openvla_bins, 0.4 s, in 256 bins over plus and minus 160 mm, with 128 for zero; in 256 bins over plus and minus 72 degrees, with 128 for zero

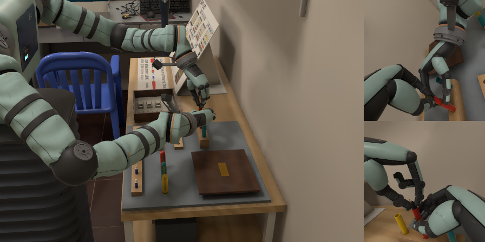R 56 -20 1216, -5 -8 100, 99 -11 4, 10, tips 12 28 104, 20 50 105, 5 50 106. L 54 -50 1202, 12 85 51, -64 -32 70, 0, tips 13 -31 103, 14 -46 105, 5 -38 53. Base. Camera 661, 0 -88 -48

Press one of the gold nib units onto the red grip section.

128 127 108 126 128 127 111 129 116 128 128 139 128 128 140 127 128 122 125 128 128 128 57 128 141 129 127 115 128 128 128 133 128 128 128
